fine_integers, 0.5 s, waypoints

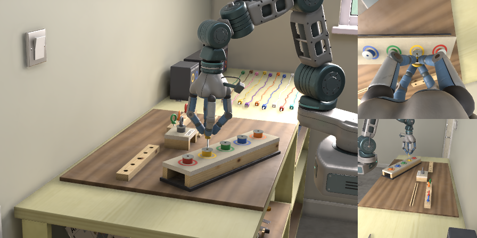R 468 148 147, 2 1 -100, 94 33 2, 11, tips 0 -16 157, 16 0 156, 0 14 157, -14 0 157. Base. Camera 112 1625 614, 27 -92 -28, -96 -29 3
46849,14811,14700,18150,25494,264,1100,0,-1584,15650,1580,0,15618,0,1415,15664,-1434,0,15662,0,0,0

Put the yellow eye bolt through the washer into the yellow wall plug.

46900,14696,12453,18119,25545,393,0,0,-1055,15418,483,-100,15075,0,363,15125,-433,-100,15161,22,2,7
